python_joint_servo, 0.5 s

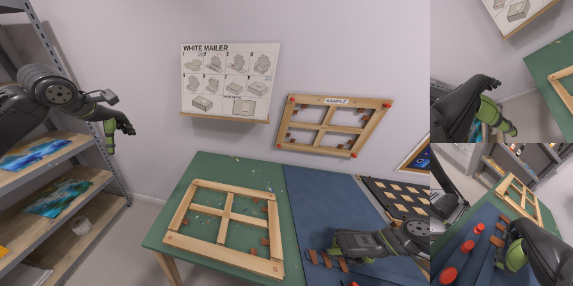R joints 72 91 -101 101 131 -53 -94, 315 -394 15, 1 4 -100, 21 98 5, 8, tips 18 30 106, 19 63 108, 6 44 65, -9 41 58, -21 40 52. L joints 94 64 -61 102 76 -91 34, 502 330 337, 1 0 -100, -100 0 -1, 96, tips 15 12 123, 21 -106 124, 4 -106 125, -13 -107 122, -28 -104 102. Torso joints 400. Base. Camera 110 3 589, 84 4 -54, 5 -100 0
right.servo_j([1.249, 1.595, -1.767, 1.762, 2.289, -0.931, -1.633])
right.gripper.move(0.008)
right.move_thumb(0.018, 0.030, 0.106)
right.move_index(0.019, 0.063, 0.108)
right.move_middle(0.006, 0.044, 0.065)
right.move_ring(-0.009, 0.041, 0.058)
right.move_little(-0.021, 0.040, 0.052)
left.servo_j([1.633, 1.111, -1.060, 1.783, 1.319, -1.590, 0.601])
left.gripper.move(0.096)
left.move_thumb(0.015, 0.012, 0.123)
left.move_index(0.021, -0.106, 0.124)
left.move_middle(0.004, -0.106, 0.125)
left.move_ring(-0.013, -0.107, 0.122)
left.move_little(-0.028, -0.104, 0.102)
torso.move(0.400)
base.move(0.000, 0.000, 0.000)

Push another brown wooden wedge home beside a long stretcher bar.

right.servo_j([1.291, 1.630, -1.680, 1.877, 2.214, -0.979, -1.459])
right.gripper.move(0.000)
right.move_thumb(0.019, 0.037, 0.103)
right.move_index(0.020, 0.055, 0.104)
right.move_middle(0.006, 0.044, 0.064)
right.move_ring(-0.010, 0.042, 0.057)
right.move_little(-0.021, 0.041, 0.051)
